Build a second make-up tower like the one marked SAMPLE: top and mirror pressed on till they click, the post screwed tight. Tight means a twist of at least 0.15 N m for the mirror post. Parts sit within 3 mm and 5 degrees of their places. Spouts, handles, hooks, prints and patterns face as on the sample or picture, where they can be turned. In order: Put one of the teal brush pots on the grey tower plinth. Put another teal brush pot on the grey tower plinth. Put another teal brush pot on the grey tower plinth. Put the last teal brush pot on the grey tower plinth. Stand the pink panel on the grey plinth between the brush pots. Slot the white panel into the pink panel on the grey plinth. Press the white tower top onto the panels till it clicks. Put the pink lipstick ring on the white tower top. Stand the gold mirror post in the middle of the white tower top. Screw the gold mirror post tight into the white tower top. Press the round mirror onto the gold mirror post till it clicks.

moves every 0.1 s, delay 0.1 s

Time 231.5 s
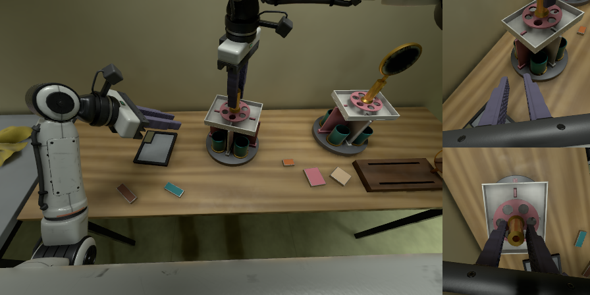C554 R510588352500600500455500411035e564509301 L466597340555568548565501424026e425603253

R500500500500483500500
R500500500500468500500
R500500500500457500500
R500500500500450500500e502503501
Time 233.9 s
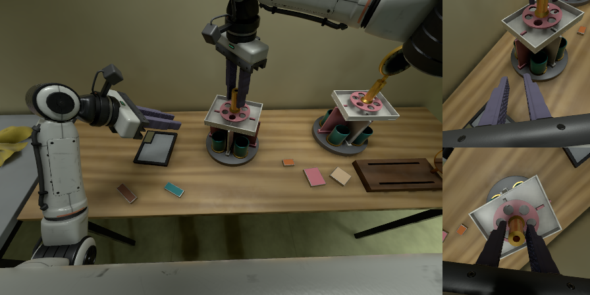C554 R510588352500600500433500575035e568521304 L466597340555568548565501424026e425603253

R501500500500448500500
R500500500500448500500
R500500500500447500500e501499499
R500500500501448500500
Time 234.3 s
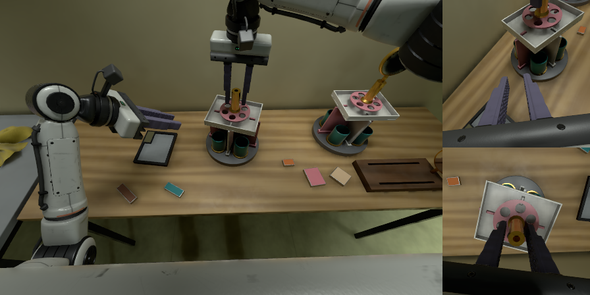C554 R510588352499600500400499504035e568522304 L466597340555568548565501424026e425603253

R500499500501453500500
R500500500500461499500
R500501500500478499500
R499500500500493500500
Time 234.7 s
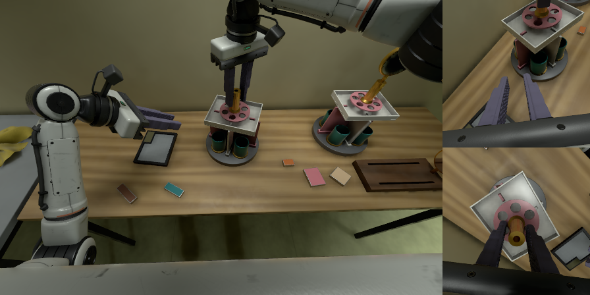C554 R510588352500600500418500443035e568522304 L466598340555568548565501424026e425603253

hold
R500500500500500500483
R500500500
hold
hold
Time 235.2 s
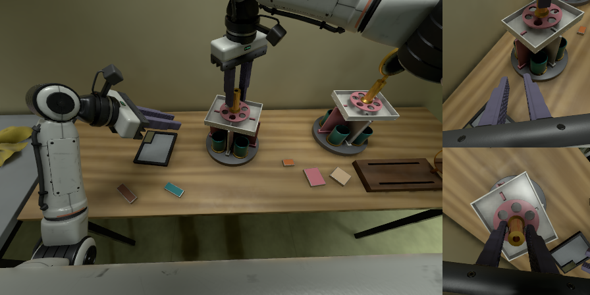C554 R510588352500600500419500441035e568523304 L466598340555568548565501424026e425603253

hold
hold
R500500500500503500500
R500500500500517500500
R500500500500532500490
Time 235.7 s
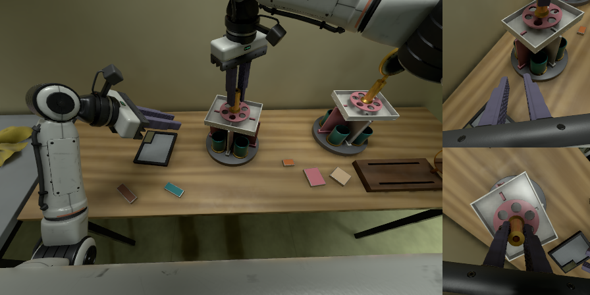C554 R510588352500600500418500442024e568523304 L466598340555568548565501424026e425603253

R500500500500543500500
R500500500500549500500
R500500500500552501500
R500500500500553501500
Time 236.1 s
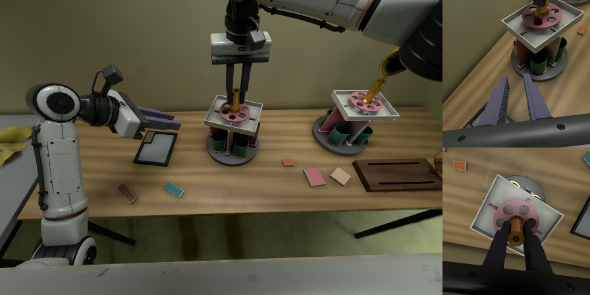C554 R510588352500600500400500500024e568522304 L466598340555568548565501424026e425603253

R500500500500552501500
R500500500500552501500e499494500
R500500500500552501500
R500500500500552501500
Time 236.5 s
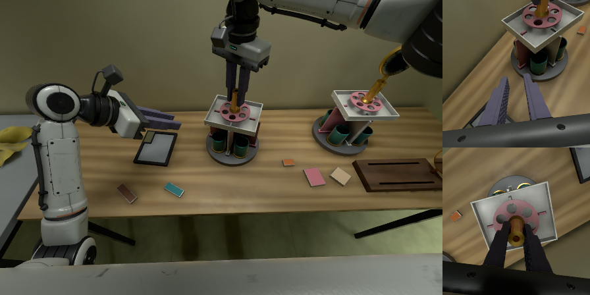C554 R510588352500600500430500572024e567520304 L466598340555568548565501424026e425603253

R500500500500552501500
R500500500500553501500
R500500500500553501500
R500500500500552501500
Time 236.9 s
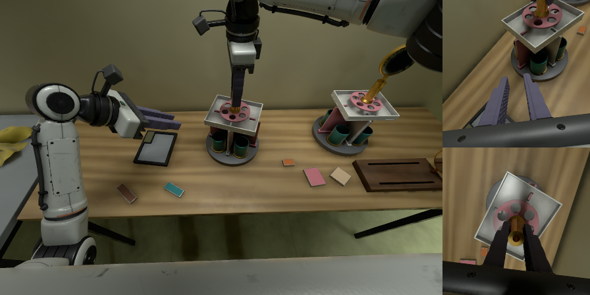C554 R510588352500600500503500600024e567519304 L466597340555568548565501424026e425603253

R500500500500552501500
R499500500500552501500
R499500500500552501500e499493499
R500500500500552501500
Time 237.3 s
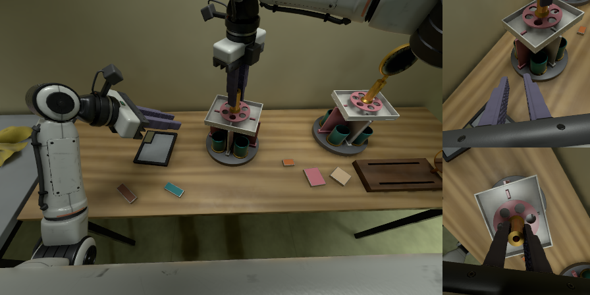C554 R510588352500600500574500568024e567518303 L466597340555568548565501424026e425603253

R500500500500552501500
R500500500500553501500
R500500500500553500500
R500500500500552500500
